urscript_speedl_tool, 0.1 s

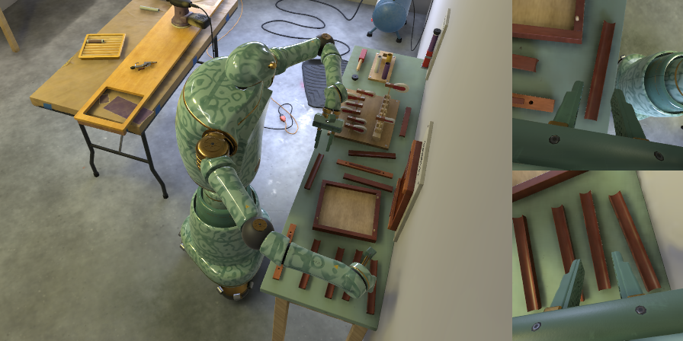R 308 1266 640, 20 85 48, 93 -1 -38, 36. L 261 1267 1194, -20 85 -49, -92 1 38, 36. Camera 1361, 0 76 65, 100 0 0

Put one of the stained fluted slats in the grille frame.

speedl(in_tool([-0.076, -0.003, 0.056, 0.00, 0.00, 0.00]), a=5) # right
rq_move(184) # right
speedl(in_tool([-0.076, 0.005, 0.046, 0.00, 0.01, -0.04]), a=5) # left
rq_move(184) # left
